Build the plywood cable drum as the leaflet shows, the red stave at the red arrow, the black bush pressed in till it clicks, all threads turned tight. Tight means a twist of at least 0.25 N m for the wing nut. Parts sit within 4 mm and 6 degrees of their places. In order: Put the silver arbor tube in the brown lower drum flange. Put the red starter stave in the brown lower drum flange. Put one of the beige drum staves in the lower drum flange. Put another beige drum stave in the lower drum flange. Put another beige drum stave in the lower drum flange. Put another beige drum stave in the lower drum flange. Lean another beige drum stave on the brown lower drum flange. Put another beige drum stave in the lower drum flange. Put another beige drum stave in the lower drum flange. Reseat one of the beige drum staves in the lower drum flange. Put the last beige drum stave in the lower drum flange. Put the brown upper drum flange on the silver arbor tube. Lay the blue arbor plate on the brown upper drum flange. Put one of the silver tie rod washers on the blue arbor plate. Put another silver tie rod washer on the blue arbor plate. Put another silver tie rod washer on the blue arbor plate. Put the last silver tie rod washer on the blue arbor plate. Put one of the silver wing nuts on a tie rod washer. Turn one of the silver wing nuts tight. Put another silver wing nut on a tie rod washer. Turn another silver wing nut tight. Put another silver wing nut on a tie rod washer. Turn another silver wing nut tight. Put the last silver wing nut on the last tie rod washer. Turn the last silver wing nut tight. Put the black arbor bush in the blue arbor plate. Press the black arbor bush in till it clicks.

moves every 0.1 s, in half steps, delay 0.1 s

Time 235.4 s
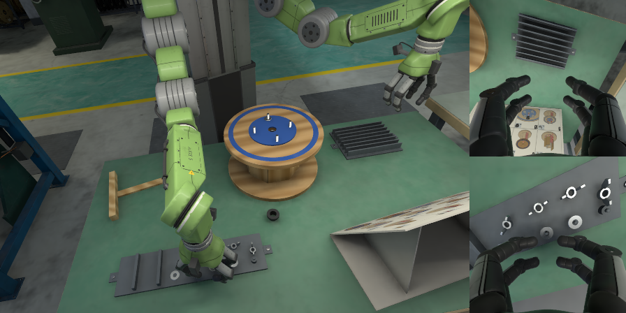C543 R471654318500600500598500479026t518479631i518521631m482520630r482479631e457582393 L613612417499600501594500534055t518536647i518464647m482464647r482536647e556571464

R498512504e500516500
R498526504
R498532504
R498524501
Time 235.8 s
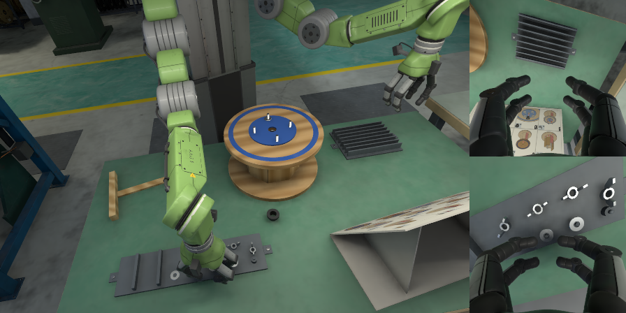C543 R471658318500600500598500479026t518479631i518521631m482520630r482479631e457584393 L613612417499600501594500534055t518536647i518464647m482464647r482536647e556571464

R500516503
hold
hold
hold
